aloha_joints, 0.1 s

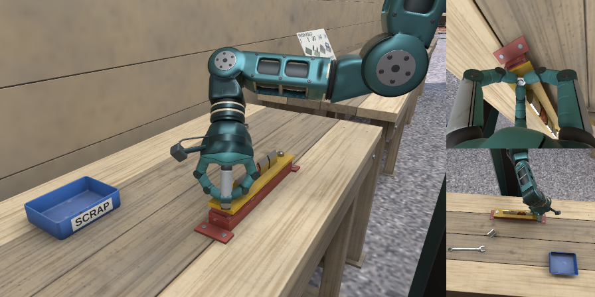R joints 7 1 91 39 -101 80, 372 31 48, 1 0 -100, 13 -99 0, 14, tips 0 -15 136, 13 7 135, -13 8 135. Torso joints 811. Base. Camera 302 563 389, 13 -91 -40, -99 -15 1
[0.128, 0.012, 1.595, 0.682, -1.758, 1.388, 0.09, 0.000, -0.015, 0.136, 0.013, 0.007, 0.135, -0.013, 0.008, 0.135, 0.811, 0.000, 0.000, 0.000]

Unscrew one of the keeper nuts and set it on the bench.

[0.132, 0.008, 1.597, 0.689, -1.741, 1.420, 0.11, 0.000, -0.017, 0.136, 0.014, 0.008, 0.136, -0.014, 0.008, 0.135, 0.811, 0.000, 0.000, 0.000]
